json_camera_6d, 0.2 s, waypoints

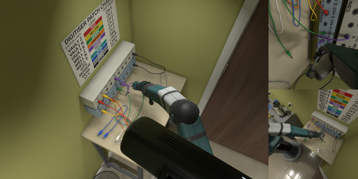R 55 -32 1245, 38 -19 91, -92 -11 37, 13, tips 17 27 106, 17 67 108, 7 44 74. Base. Camera 2004, -4 -57 -82
{"arm": {"position": [0.055, -0.032, 1.245], "rotation": [-0.036, 0.976, 0.215, -0.924, -0.115, 0.365], "gripper": 0.013, "thumb": [0.017, 0.027, 0.106], "index": [0.017, 0.067, 0.108], "middle": [0.007, 0.044, 0.074]}, "base": [0.000, 0.000, 0.000]}

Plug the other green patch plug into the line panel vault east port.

{"arm": {"position": [0.069, -0.003, 1.322], "rotation": [-0.180, 0.950, 0.255, -0.910, -0.260, 0.322], "gripper": 0.013, "thumb": [0.017, 0.028, 0.106], "index": [0.017, 0.067, 0.108], "middle": [0.007, 0.044, 0.074]}, "base": [0.000, 0.000, 0.001]}
